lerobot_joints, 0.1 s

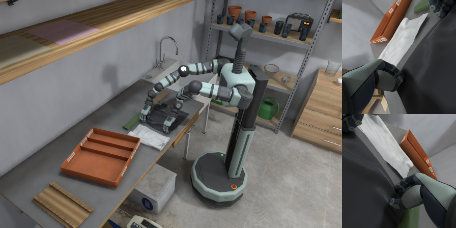R joints 86 8 52 41 17 -26 -82, 663 -57 863, 2 1 -100, 61 79 2, 26, tips 12 20 105, 18 59 106, 3 58 106, -10 57 102. L joints 103 -13 40 83 67 5 49, 515 69 861, -1 1 -100, -72 -69 1, 0, tips 13 -45 98, 17 -50 104, 4 -50 103, -10 -52 102. Torso joints 783. Base. Camera 669 1354 2039, -11 -78 -62, -99 11 3
{"right_j1.pos": 86.0, "right_j2.pos": 7.8, "right_j3.pos": 52.2, "right_j4.pos": 40.9, "right_j5.pos": 17.2, "right_j6.pos": -25.6, "right_j7.pos": -82.2, "right_grip.pos": 32, "right_thumb_x.pos": 12.2, "right_thumb_y.pos": 20.5, "right_thumb_z.pos": 104.8, "right_index_x.pos": 17.8, "right_index_y.pos": 59.0, "right_index_z.pos": 106.4, "right_middle_x.pos": 3.1, "right_middle_y.pos": 58.5, "right_middle_z.pos": 106.1, "right_ring_x.pos": -10.3, "right_ring_y.pos": 57.0, "right_ring_z.pos": 101.9, "left_j1.pos": 102.8, "left_j2.pos": -13.4, "left_j3.pos": 39.9, "left_j4.pos": 82.7, "left_j5.pos": 67.1, "left_j6.pos": 4.9, "left_j7.pos": 49.2, "left_grip.pos": 0, "left_thumb_x.pos": 12.9, "left_thumb_y.pos": -45.3, "left_thumb_z.pos": 97.6, "left_index_x.pos": 16.5, "left_index_y.pos": -49.5, "left_index_z.pos": 103.6, "left_middle_x.pos": 3.5, "left_middle_y.pos": -49.8, "left_middle_z.pos": 102.6, "left_ring_x.pos": -10.5, "left_ring_y.pos": -51.9, "left_ring_z.pos": 102.1, "t1.pos": 782.9, "forward.pos": 0.0, "left.pos": 0.0, "turn_left.pos": 0.0}

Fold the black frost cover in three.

{"right_j1.pos": 85.6, "right_j2.pos": 7.9, "right_j3.pos": 51.8, "right_j4.pos": 40.6, "right_j5.pos": 17.5, "right_j6.pos": -26.0, "right_j7.pos": -82.2, "right_grip.pos": 31, "right_thumb_x.pos": 11.9, "right_thumb_y.pos": 18.0, "right_thumb_z.pos": 105.1, "right_index_x.pos": 17.9, "right_index_y.pos": 58.4, "right_index_z.pos": 106.2, "right_middle_x.pos": 3.2, "right_middle_y.pos": 53.0, "right_middle_z.pos": 104.8, "right_ring_x.pos": -10.3, "right_ring_y.pos": 56.8, "right_ring_z.pos": 101.9, "left_j1.pos": 102.4, "left_j2.pos": -13.8, "left_j3.pos": 40.0, "left_j4.pos": 82.3, "left_j5.pos": 67.1, "left_j6.pos": 4.6, "left_j7.pos": 49.1, "left_grip.pos": 11, "left_thumb_x.pos": 12.6, "left_thumb_y.pos": -30.6, "left_thumb_z.pos": 104.3, "left_index_x.pos": 17.4, "left_index_y.pos": -55.4, "left_index_z.pos": 105.2, "left_middle_x.pos": 3.6, "left_middle_y.pos": -49.5, "left_middle_z.pos": 105.2, "left_ring_x.pos": -10.5, "left_ring_y.pos": -48.4, "left_ring_z.pos": 102.1, "t1.pos": 782.4, "forward.pos": -0.1, "left.pos": 0.0, "turn_left.pos": 0.0}
